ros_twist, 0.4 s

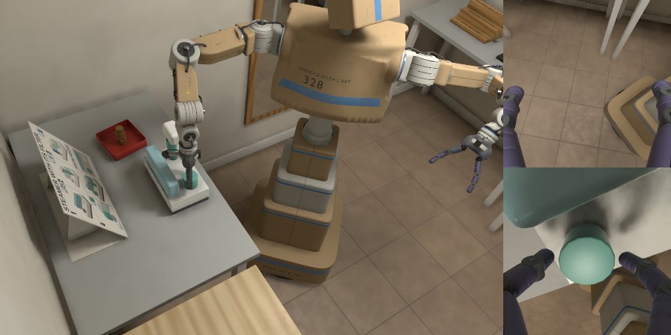R 417 -413 114, 0 0 -100, -94 -33 0, 66, tips 0 -42 146, 0 41 147. L 270 451 269, 53 -42 -73, -54 -84 9, 126, tips 0 75 146, 0 -74 147. Base. Camera 1315 -55 1320, -64 -10 -76, -24 97 7

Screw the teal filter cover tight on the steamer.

right_twist: {linear: {x: 0.000, y: -0.001, z: 0.029}, angular: {x: 0.00, y: 0.00, z: 0.00}}
right_gripper: {position: 0.070}
right_thumb: {thumb_x: 0.000, thumb_y: 0.005, thumb_z: 0.000}
right_index: {index_x: 0.000, index_y: -0.002, index_z: 0.000}
left_twist: {linear: {x: 0.000, y: 0.000, z: 0.000}, angular: {x: 0.00, y: 0.00, z: 0.00}}
left_gripper: {position: 0.126}
left_thumb: {thumb_x: 0.000, thumb_y: 0.000, thumb_z: 0.000}
left_index: {index_x: 0.000, index_y: 0.000, index_z: 0.000}
cmd_vel: {linear: {x: 0.000, y: 0.000}, angular: {z: 0.000}}
